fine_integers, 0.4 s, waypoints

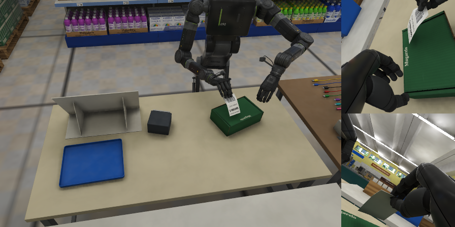R 594 -45 964, 79 40 -47, 42 21 88, 0, tips 15 40 124, 22 50 125, 4 52 125, -12 46 121, -27 49 109. L 576 142 947, 0 0 -100, -78 62 0, 33, tips 15 -23 125, 21 -71 125, 5 -70 125, -13 -72 122, -27 -73 109. Base. Camera 1627 -372 1843, -71 0 -71, -2 100 2
59377,-4486,96377,12103,19622,11828,0,1542,4003,12392,2221,4995,12547,420,5234,12498,-1185,4621,12062,-2742,4890,10947,57584,14169,94710,13680,-28279,-15,3287,1483,-2271,12473,2111,-7067,12529,451,-7047,12538,-1252,-7159,12171,-2704,-7322,10948,0,0,0

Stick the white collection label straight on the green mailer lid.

59006,-806,93217,11568,20146,12124,0,1803,5203,11984,2029,4140,12180,445,4935,12318,-1179,4598,12050,-2746,4884,10946,57583,14210,94708,13678,-28280,-7,3222,1474,-2277,12476,2109,-7066,12577,447,-7083,12493,-1255,-7152,12174,-2709,-7303,10947,-1,2,0
